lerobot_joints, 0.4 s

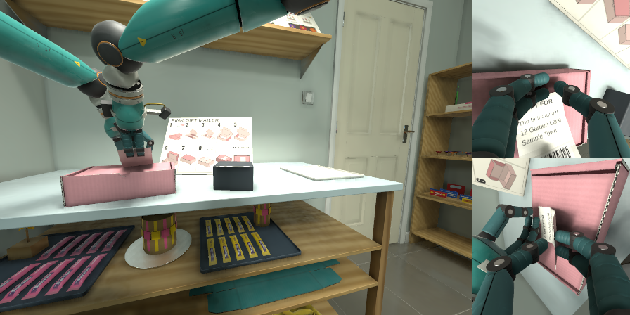R joints 139 17 -99 68 -105 55 70, 638 196 930, 64 24 -73, -66 -30 -68, 8, tips 0 -13 145, 12 13 146, -12 13 146. L joints 128 59 -109 59 -50 52 -60, 738 219 892, 35 -32 -88, 19 -90 41, 6, tips 0 12 145, 12 -11 146, -12 -10 146. Torso joints 363. Base. Head -8 6. Camera 182 -13 948, 99 -14 -10, -14 -99 0
{"right_j1.pos": 139.2, "right_j2.pos": 16.8, "right_j3.pos": -99.3, "right_j4.pos": 68.1, "right_j5.pos": -104.8, "right_j6.pos": 54.9, "right_j7.pos": 70.0, "right_grip.pos": 7, "right_thumb_x.pos": 0.0, "right_thumb_y.pos": -12.9, "right_thumb_z.pos": 144.8, "right_index_x.pos": 11.5, "right_index_y.pos": 12.5, "right_index_z.pos": 145.8, "right_middle_x.pos": -11.5, "right_middle_y.pos": 12.5, "right_middle_z.pos": 146.2, "left_j1.pos": 127.7, "left_j2.pos": 59.0, "left_j3.pos": -108.9, "left_j4.pos": 58.6, "left_j5.pos": -49.6, "left_j6.pos": 52.3, "left_j7.pos": -59.9, "left_grip.pos": 4, "left_thumb_x.pos": 0.0, "left_thumb_y.pos": 12.3, "left_thumb_z.pos": 145.4, "left_index_x.pos": 11.5, "left_index_y.pos": -10.9, "left_index_z.pos": 146.5, "left_middle_x.pos": -11.5, "left_middle_y.pos": -9.7, "left_middle_z.pos": 146.1, "t1.pos": 362.5, "forward.pos": 0.0, "left.pos": 0.0, "turn_left.pos": 0.0, "pan.pos": -7.9, "tilt.pos": 6.1}

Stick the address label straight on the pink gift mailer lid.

{"right_j1.pos": 131.4, "right_j2.pos": 10.8, "right_j3.pos": -90.8, "right_j4.pos": 43.2, "right_j5.pos": -87.8, "right_j6.pos": 53.6, "right_j7.pos": 30.0, "right_grip.pos": 0, "right_thumb_x.pos": 0.0, "right_thumb_y.pos": 2.7, "right_thumb_z.pos": 137.7, "right_index_x.pos": 11.5, "right_index_y.pos": 1.2, "right_index_z.pos": 141.0, "right_middle_x.pos": -11.5, "right_middle_y.pos": 0.5, "right_middle_z.pos": 141.0, "left_j1.pos": 126.8, "left_j2.pos": 58.6, "left_j3.pos": -108.9, "left_j4.pos": 57.9, "left_j5.pos": -49.6, "left_j6.pos": 52.1, "left_j7.pos": -60.4, "left_grip.pos": 14, "left_thumb_x.pos": 0.0, "left_thumb_y.pos": 12.9, "left_thumb_z.pos": 145.0, "left_index_x.pos": 11.5, "left_index_y.pos": -12.0, "left_index_z.pos": 146.7, "left_middle_x.pos": -11.5, "left_middle_y.pos": -31.7, "left_middle_z.pos": 152.1, "t1.pos": 362.0, "forward.pos": -0.1, "left.pos": -0.1, "turn_left.pos": 0.0, "pan.pos": -7.9, "tilt.pos": 6.1}
